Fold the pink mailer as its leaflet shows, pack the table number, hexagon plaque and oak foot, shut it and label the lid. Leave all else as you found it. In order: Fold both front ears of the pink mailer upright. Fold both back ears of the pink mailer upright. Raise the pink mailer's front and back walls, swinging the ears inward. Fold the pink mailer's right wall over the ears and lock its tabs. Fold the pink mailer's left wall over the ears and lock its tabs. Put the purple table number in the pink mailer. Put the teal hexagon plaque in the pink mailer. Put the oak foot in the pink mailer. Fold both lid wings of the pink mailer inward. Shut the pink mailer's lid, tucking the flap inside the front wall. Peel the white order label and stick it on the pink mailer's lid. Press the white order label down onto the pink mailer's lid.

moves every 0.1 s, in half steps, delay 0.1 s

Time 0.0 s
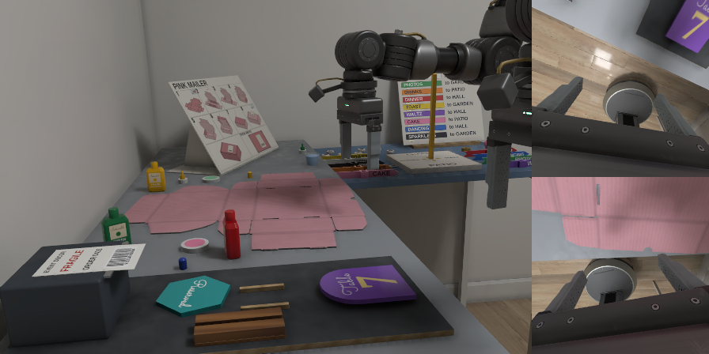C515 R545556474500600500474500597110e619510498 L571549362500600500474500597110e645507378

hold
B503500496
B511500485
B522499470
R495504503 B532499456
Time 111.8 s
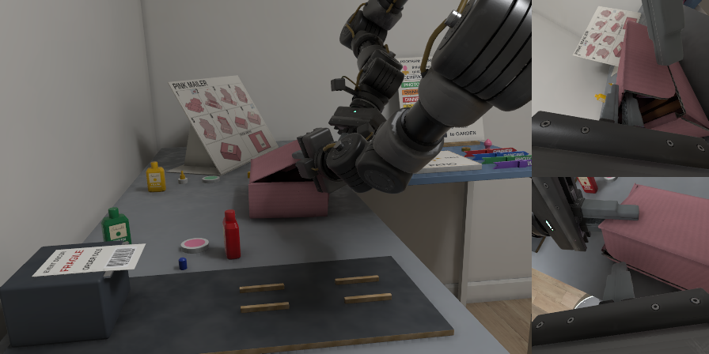C515 R533557477446575461441500581000e567489571 L514553476463514592533594499008e558503366

R482454530e490458532
R464468535e482450530
R451482537e479452525
R444494537e481458519
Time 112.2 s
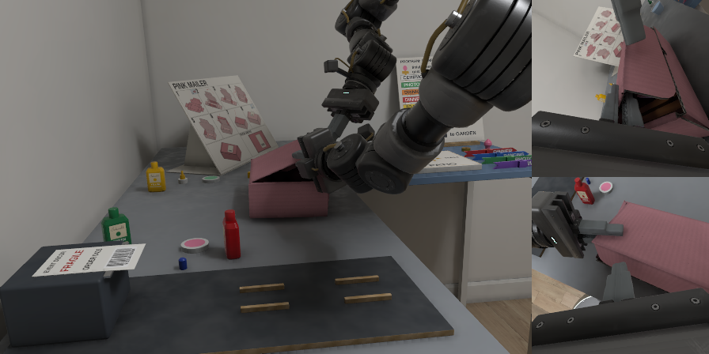C515 R528547484446575461441500581000e565481577 L514553476463514592532595499008e558503366

R449512534e488472513
R452524537e496484507
R464526533e501494504
R476522524
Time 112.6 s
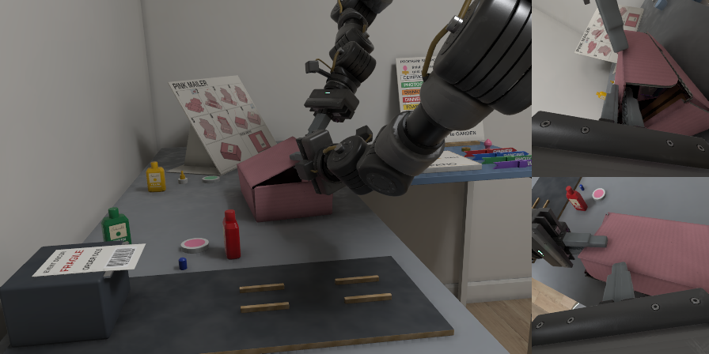C515 R520548488447574458439502580000e562474580 L513553476460513591532595500008e559504367

hold
hold
R501504511
R522492503
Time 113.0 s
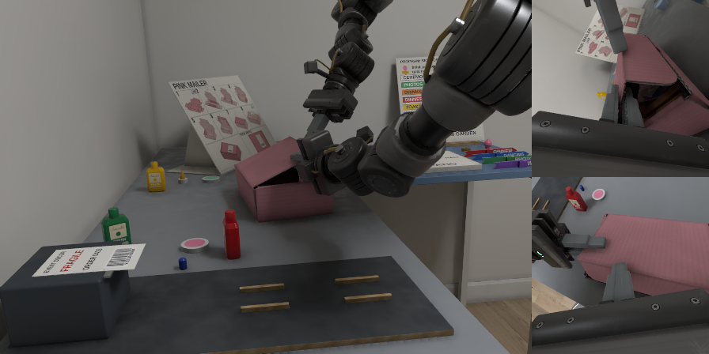C515 R520548489447574458439502580000e562474581 L513553476460513591532595501008e560505368

R538498491
R546510481
R541526475
R531534474e516542478
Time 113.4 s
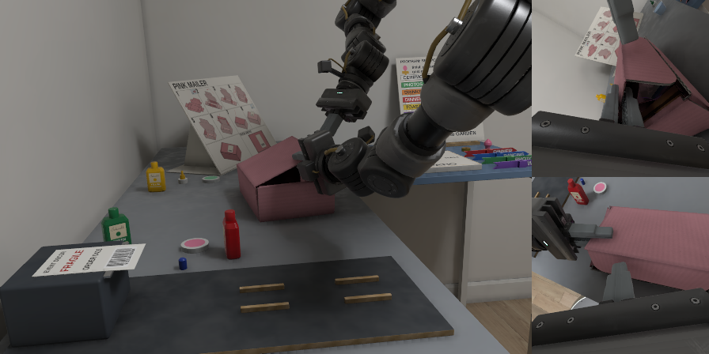C515 R528549487446575460441500581000e566478581 L515553476462512592532595501008e560505367

R525540474e513542473 L504518493
R520538477e514538475
R513524485e510526482
R506508495e504510495
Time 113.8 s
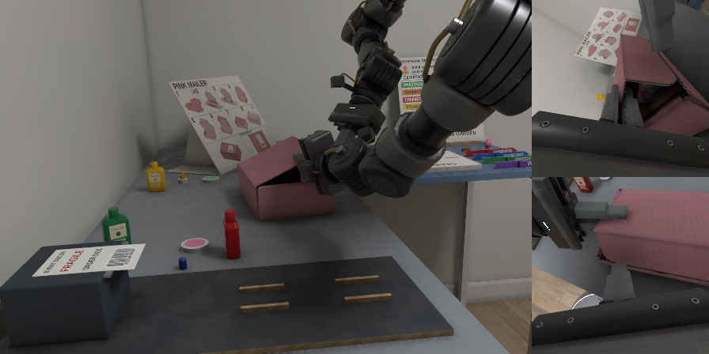C515 R534557482446575461441500581000e569487575 L515553476462512592532595501008e560505367

Re501502498
hold
R498502499
R494512498
R490520497
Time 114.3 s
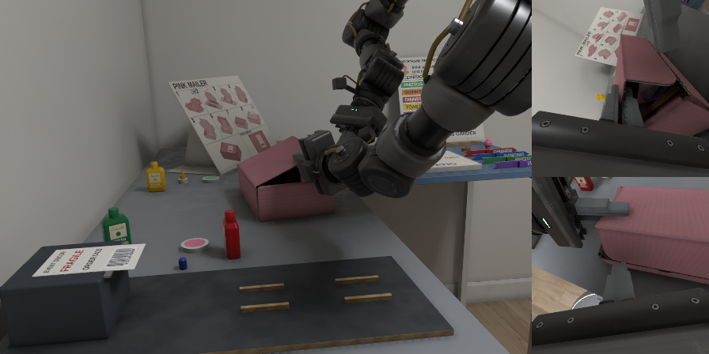C515 R534557482446575461441500581000e569488575 L515553476462512592532595501008e560505367

R486516498
R484508497 L504516493
R488504498 L502508494497502501500
R490500497 L499500497501500498500
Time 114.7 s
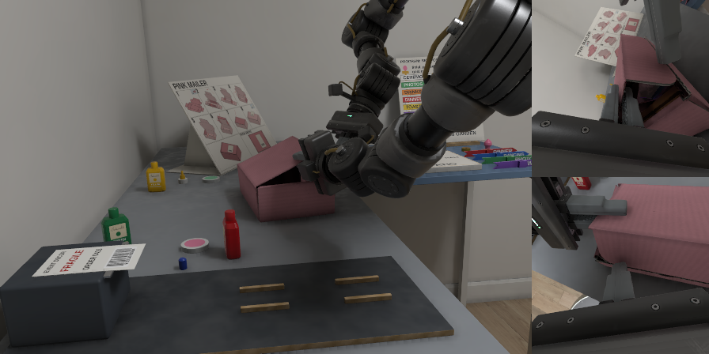C515 R531560481446575461441500581000e568489573 L515553476462512592532595501008e560505367

R489494496 L497496497502500494500
R484490497 L497492497501500492500
R482490496 L500494500501500490500
R482492496 L502496501501502492500
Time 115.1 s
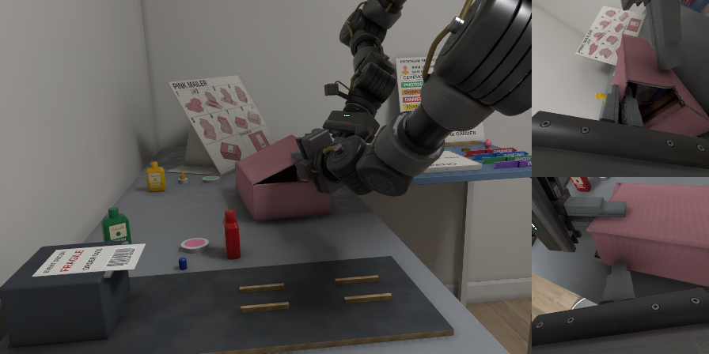C515 R529560480447575461441500581000e567488573 L514552476462512592536593503007e559504366

R486496498
hold
L504502499
hold
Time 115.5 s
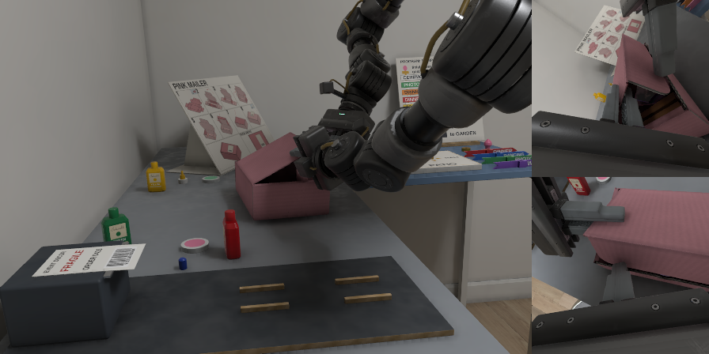C515 R527559480447575461441500581000e566487572 L513551476463513592540592504007e559504365

hold
R490500497e491496495
R485500495e488496492
R485500495e492498493
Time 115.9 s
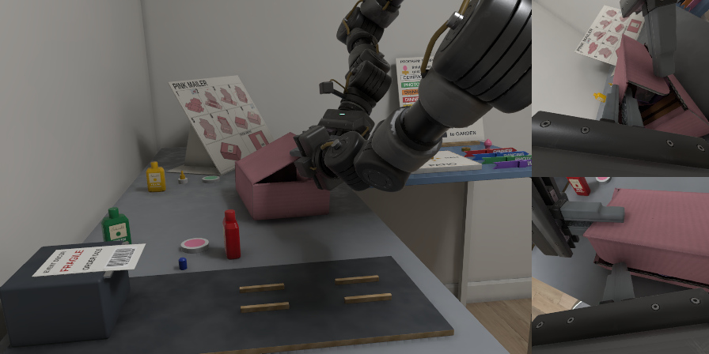C515 R527559480447575461441500581000e565487572 L513551476463513592540592504007e559504365

R489500496e495500494 L504506501499500502500
R494502498e497502497 L508510502498500508500
L510512503496502511500
R499498497 L510516501496502511500
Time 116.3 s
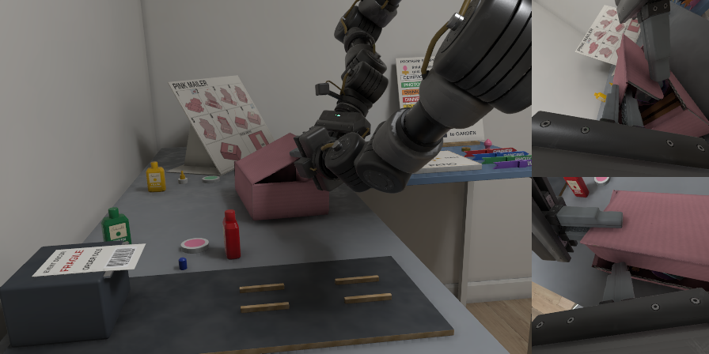C515 R525560479447575461441500581000e564486571 L513551476462512592538593504007e559504365

R501496498 L508516501496502511500
R504494499 L508516501496502511500
R506492500 L508516501497500510500
R508494501 L510516501497500510500
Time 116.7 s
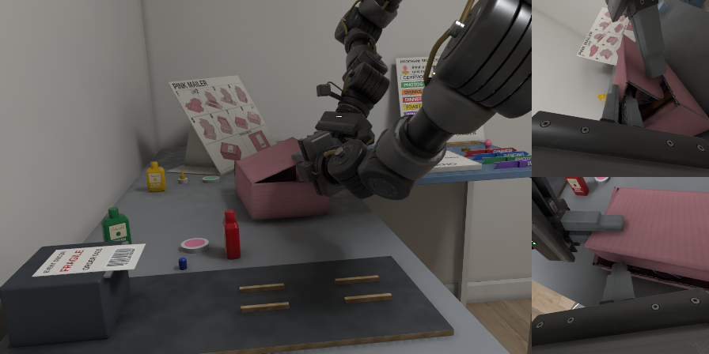C515 R526560479447575461441500581000e564487571 L514553476461510592531595502007e560505367

R510494501 L510514501495502509500
hold
L504508501
hold
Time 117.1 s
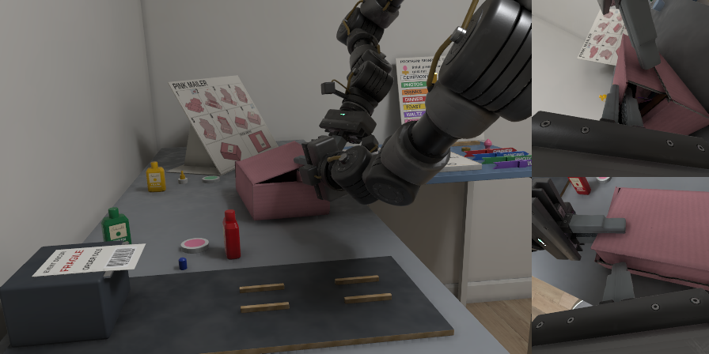C515 R528559480447575461441500581000e565487572 L515555476461509591525597501007e561506368

hold
R507478511
R512458523
R504450527 L502500501499500502500
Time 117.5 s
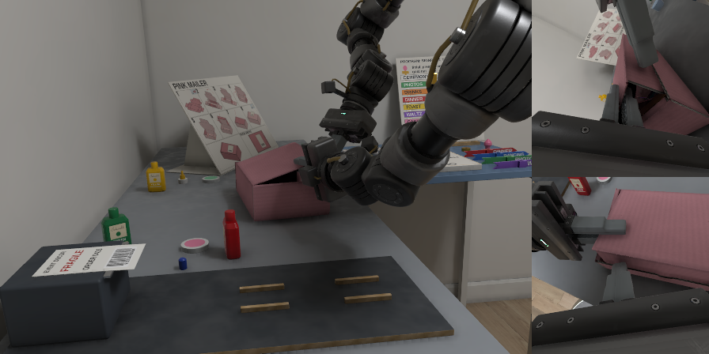C515 R528557480446575461441500581000e566486573 L515556476461510592525597500007e561507369

R493454523e491460527
R474466521e481458519
R460482521e479462512
R451494522e481468508
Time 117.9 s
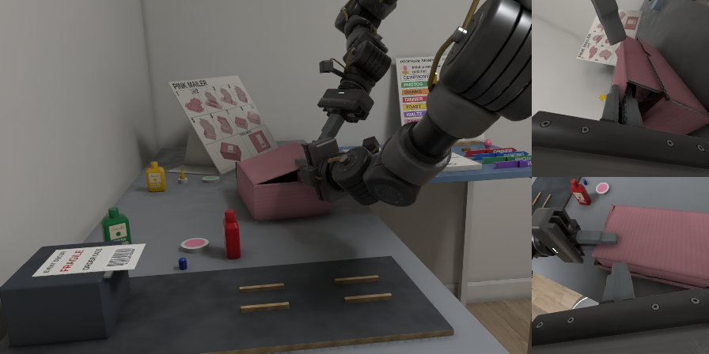C515 R527547486446574461441500581000e565478579 L515556476461510591525597500007e562507369

R449502522e482476505 L500500500499500502512
R455516521e489490501
R463528518e495500496
R480524510e499504496
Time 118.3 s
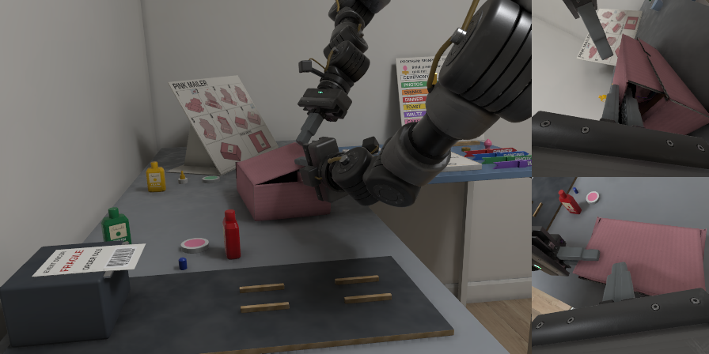C515 R517547490446575461441500581000e561474580 L515556476461510592525597500007e562507369

R497512503e501504496 L501498496
R504506501e503504499 L508498482
Re501502498 L516496463500500500500e499490464
L522494444
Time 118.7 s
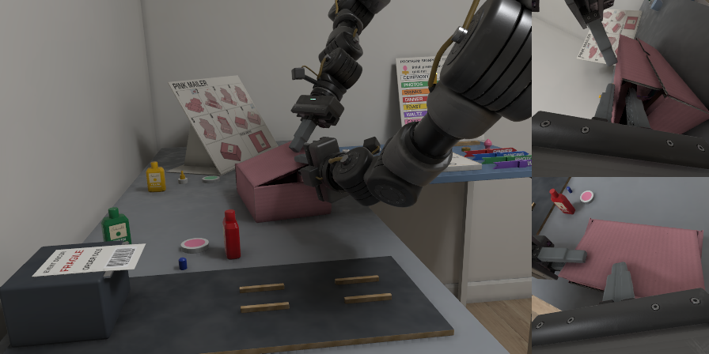C515 R513551492446574460441500581000e561474580 L516556475461510591524597500019e562506367

L526490431
R503502499500500500500 L534490420
R503504499 L534486419
R504510499 L534468420
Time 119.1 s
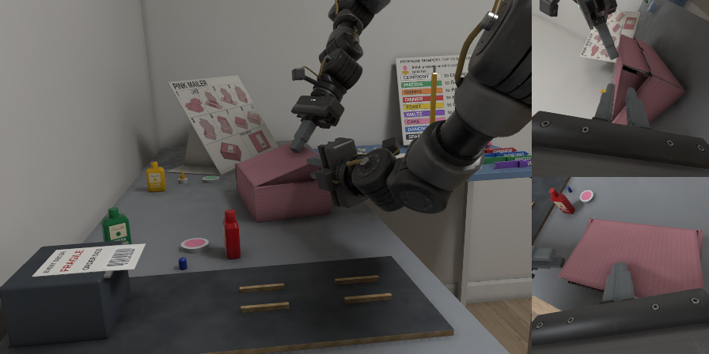C515 R513551492446574460441500581000e561474580 L522554461461510591524597500019e564503354

R507518498 L529450429
R509524499 L515464459
R507526498 L507486485
R506526500
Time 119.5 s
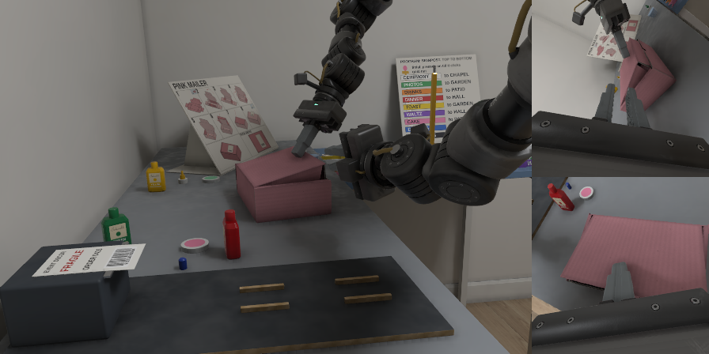C515 R515555491446574460441500581000e562476579 L528547446460510591524597500019e568496338

R504522499
R504520499
R503516497
R501512496
